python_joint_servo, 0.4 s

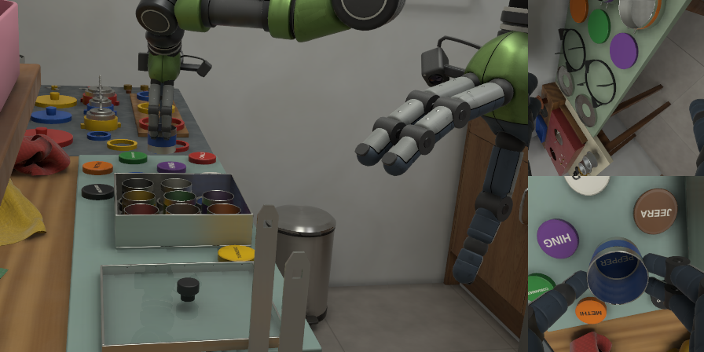R joints 31 14 75 -39 -75 -104, 472 -529 122, 1 -1 -100, 18 98 0, 44, tips 0 -31 145, 12 30 146, -12 31 146. L joints 26 -23 138 0 -110 0, 369 360 286, 62 31 -72, -65 -31 -69, 126, tips 0 75 145, 12 -74 147, -12 -74 147. Torso joints 826. Base. Camera 600 806 457, -23 -93 -30, -97 22 7
right.servo_j([0.533, 0.237, 1.308, -0.672, -1.317, -1.823])
right.gripper.move(0.044)
right.move_thumb(0.000, -0.031, 0.145)
right.move_index(0.012, 0.030, 0.146)
right.move_middle(-0.012, 0.031, 0.146)
left.servo_j([0.447, -0.403, 2.402, -0.005, -1.929, 0.003])
left.gripper.move(0.126)
left.move_thumb(0.000, 0.075, 0.145)
left.move_index(0.012, -0.074, 0.147)
left.move_middle(-0.012, -0.074, 0.147)
torso.move(0.826)
base.move(0.000, 0.000, 0.000)

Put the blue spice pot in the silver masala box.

right.servo_j([0.415, 0.106, 1.474, -0.698, -1.647, -1.484])
right.gripper.move(0.029)
right.move_thumb(0.000, -0.020, 0.143)
right.move_index(0.012, 0.022, 0.145)
right.move_middle(-0.012, 0.022, 0.145)
left.servo_j([0.448, -0.403, 2.402, -0.004, -1.928, 0.002])
